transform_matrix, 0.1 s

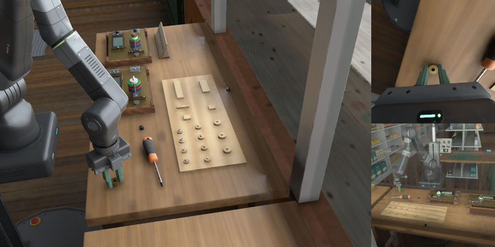R 371 -261 9, 0 1 -100, 87 49 0, 24. Base. Camera 480 -1080 815, 10 79 -61, 99 -16 -4
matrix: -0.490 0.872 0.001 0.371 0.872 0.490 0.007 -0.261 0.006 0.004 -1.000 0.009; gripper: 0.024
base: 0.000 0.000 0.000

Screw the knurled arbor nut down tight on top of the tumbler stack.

matrix: -0.490 0.872 0.002 0.371 0.872 0.490 0.007 -0.261 0.005 0.005 -1.000 0.023; gripper: 0.014
